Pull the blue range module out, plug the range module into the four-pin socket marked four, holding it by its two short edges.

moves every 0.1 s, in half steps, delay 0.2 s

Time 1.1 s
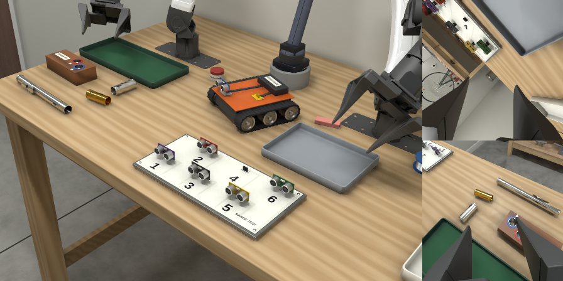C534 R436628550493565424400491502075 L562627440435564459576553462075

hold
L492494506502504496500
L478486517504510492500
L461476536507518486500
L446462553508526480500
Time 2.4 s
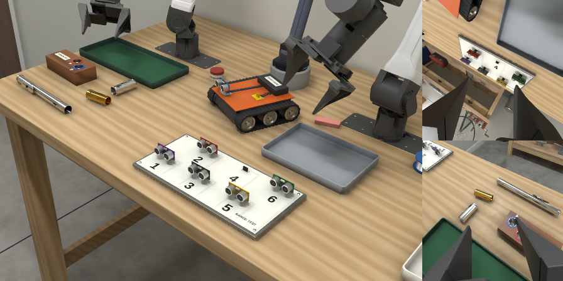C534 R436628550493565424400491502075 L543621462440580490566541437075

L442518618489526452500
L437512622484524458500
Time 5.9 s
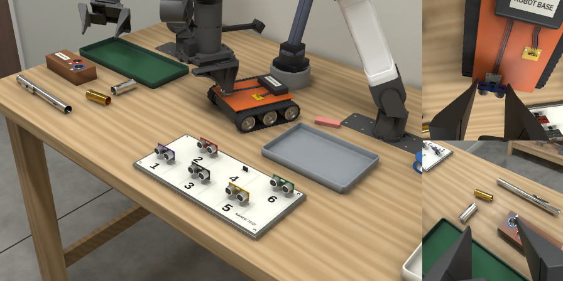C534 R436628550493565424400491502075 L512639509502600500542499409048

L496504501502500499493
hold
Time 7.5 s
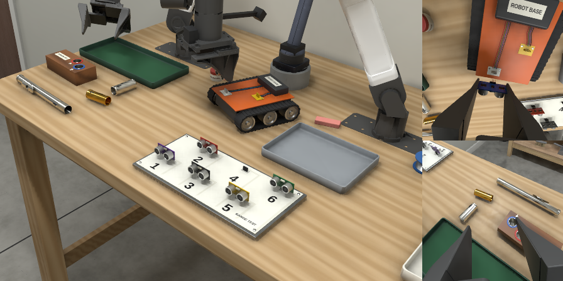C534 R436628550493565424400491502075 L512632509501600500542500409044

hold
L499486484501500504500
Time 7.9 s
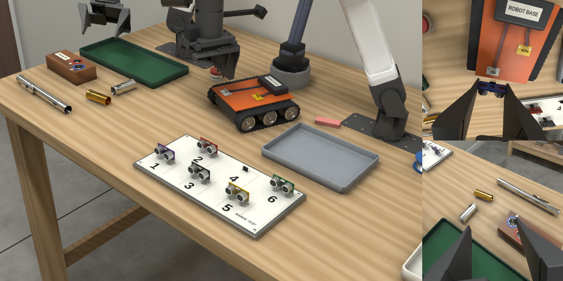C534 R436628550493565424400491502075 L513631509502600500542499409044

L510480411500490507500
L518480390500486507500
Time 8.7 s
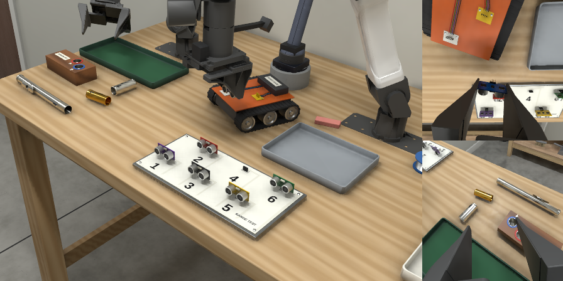C534 R436628550493565424400491502075 L516630482501600500557500418044

L506542369497482499500
L502548369497482499500
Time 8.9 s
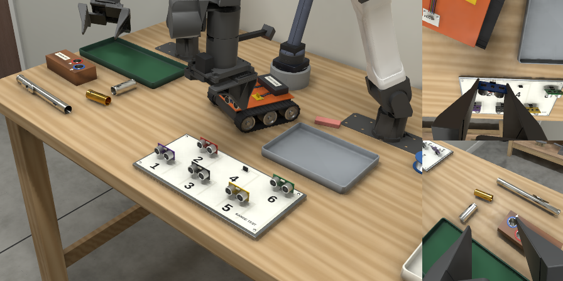C534 R436628550493565424400491502075 L517630475501600500561500420044

L500550375497482502500
L505556403497486499500
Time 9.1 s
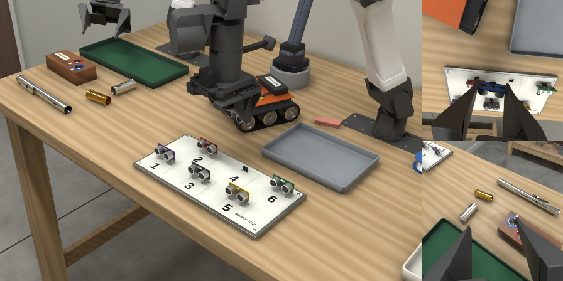C534 R436628550493565424400491502075 L518633463501600500566499425044

L507560435499492498500
L511560469501496494500
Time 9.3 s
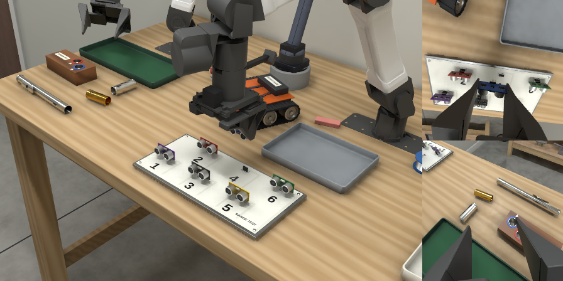C534 R436628550493565424400491502075 L519637454502600501571499429044

L515556490503500493500
L514548500
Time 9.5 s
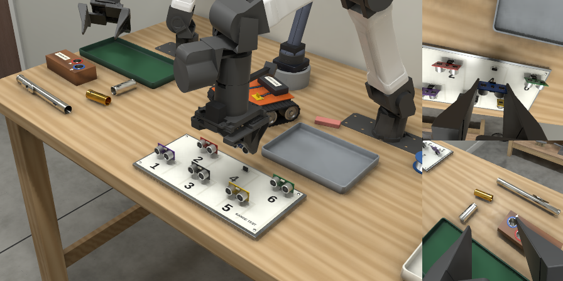C534 R436628550493565424400491502075 L519640449502600500573499432044

hold
hold
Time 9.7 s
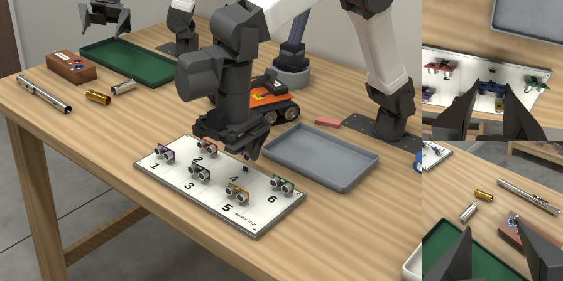C534 R436628550493565424400491502075 L520643449503600501573498432044

L501518497501502497500
hold
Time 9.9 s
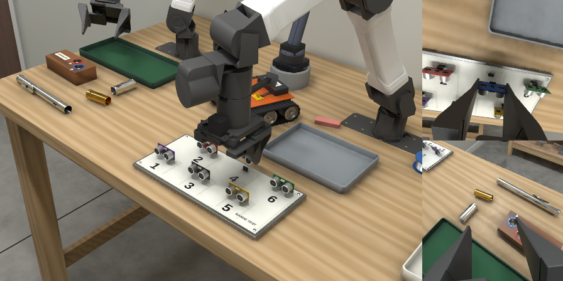C534 R436628550493565424400491502075 L521644449504600501573498432044

L504516499
L503516501
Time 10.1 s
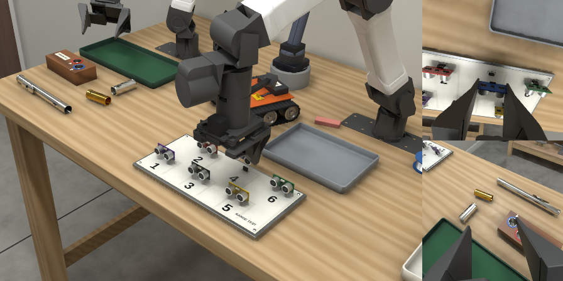C534 R436628550493565424400491502075 L521645449503600501573498432044

L496518501504500499500
L488520503507500503500
L488524503507500500500
L493526504
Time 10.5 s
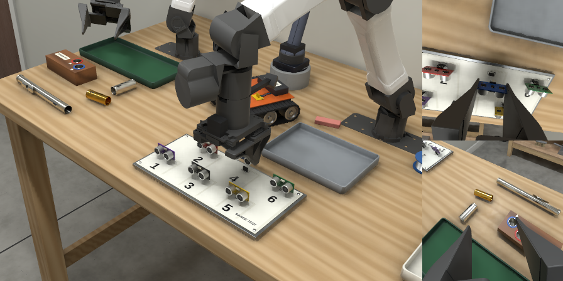C534 R436628550493565424400491502075 L520645449503600501573498432044

L497522502505500497500
hold
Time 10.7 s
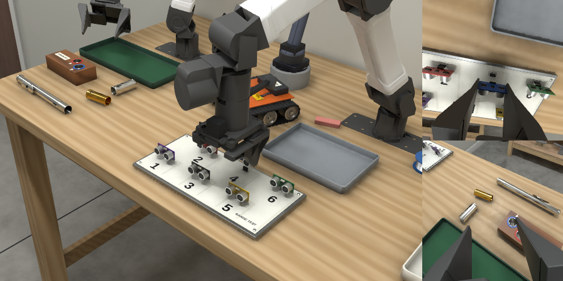C534 R436628550493565424400491502075 L520646449503600502573499432044

L498514501
hold
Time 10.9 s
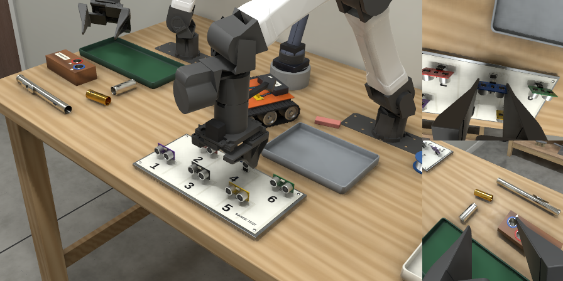C534 R436628550493565424400491502075 L520647449503600503573499432044

hold
hold
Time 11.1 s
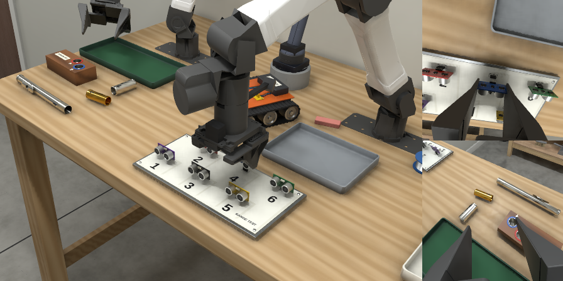C534 R436628550493565424400491502075 L520647449504600503573499432044

L500516500503500498500
L503520501504500495500
L504524502506500494500
L507528503
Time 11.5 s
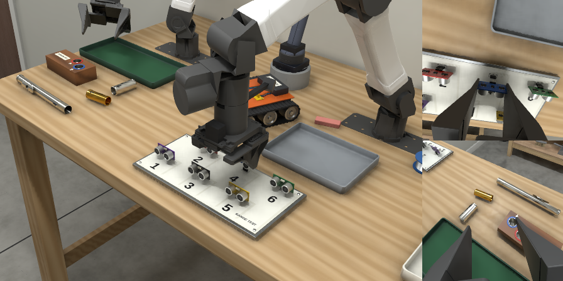C534 R436628550493565424400491502075 L520647449504600503573499432044

L506528501504500495500
L506530501
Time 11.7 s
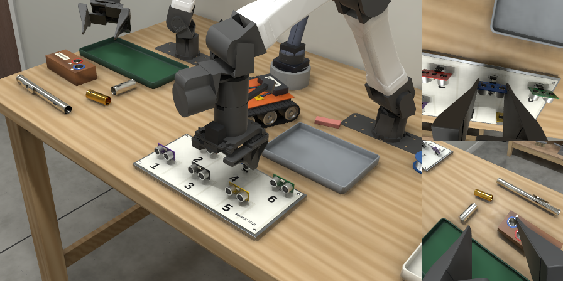C534 R436628550493565424400491502075 L520648449505600503573499432044

hold
L506530501
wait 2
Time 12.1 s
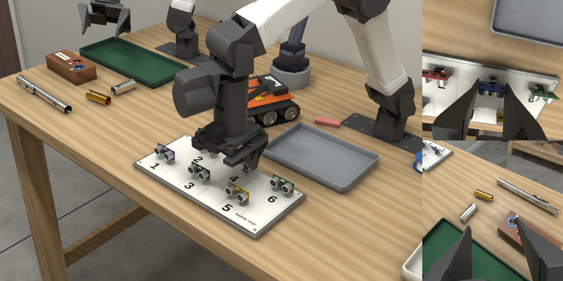C534 R436628550493565424400491502075 L520648449505600503573499432044

L503520501497500499500
L501512497492502506500
L501512497490502507500
L501516494491500504500
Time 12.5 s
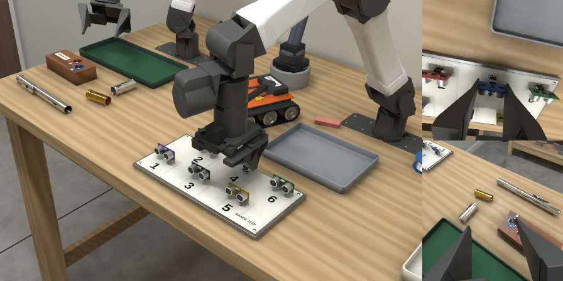C534 R436628550493565424400491502075 L520648450505600503573499432044

L504530495496500498500
L508542497500500493500
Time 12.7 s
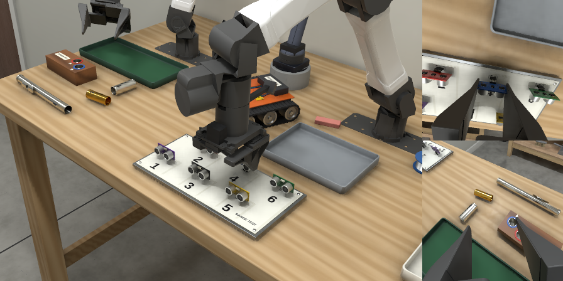C534 R436628550493565424400491502075 L520648450502600502573500432044

L508548497499500491500
L508550497
L508550497
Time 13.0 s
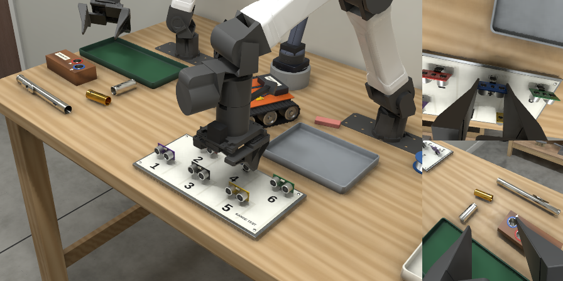C534 R436628550493565424400491502075 L520648450502600501573500432044

L507552496501500490500
L508554497
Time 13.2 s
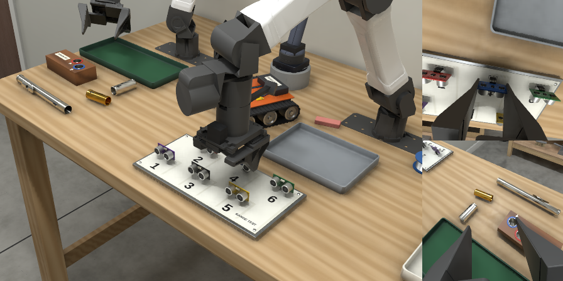C534 R436628550493565424400491502075 L520649450502600501573500432044

L509556496
L509556496
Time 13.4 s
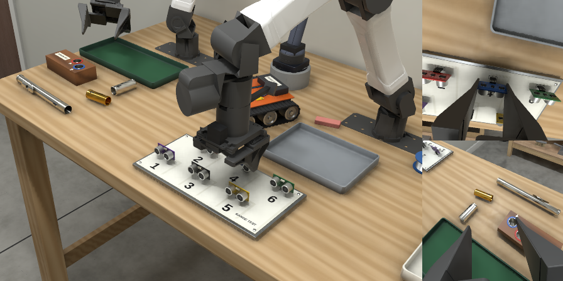C534 R436628550493565424400491502075 L520649450502600501573500432044

L509554496
hold
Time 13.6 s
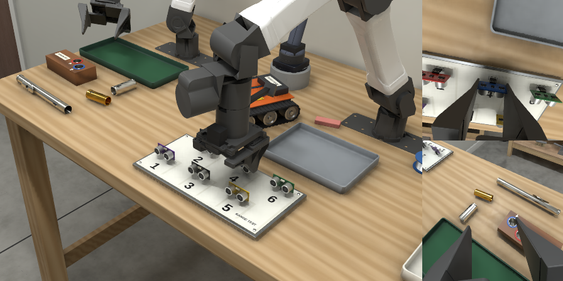C534 R436628550493565424400491502075 L520649450502600502573499432044

hold
L505526497499500496500
L499500496500500500500
L497488495499500503500
L494480492496500505500
L493478493
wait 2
L497490495498500504500
L498498497500500500514
L499500498
hold
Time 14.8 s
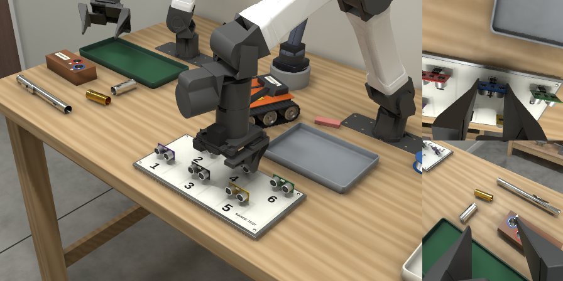C534 R436628550493565424400491502075 L520649449502600502573500432044

hold
L499496498
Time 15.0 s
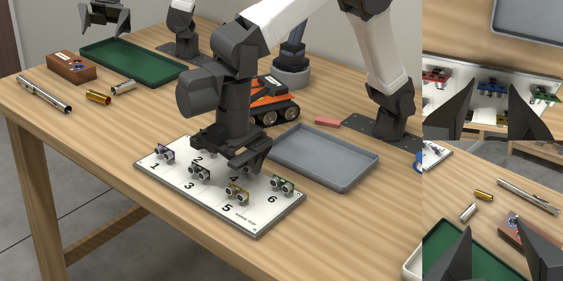C534 R436628550493565424400491502075 L520649449502600502573500432058

L498476504498500504500
L498452508497498507517
L504426514496498508500
L511402519
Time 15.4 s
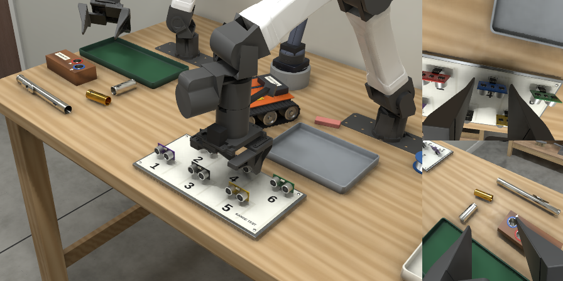C534 R436628550493565424400491502075 L520649450502600502573500432058

L514390524
L517390529
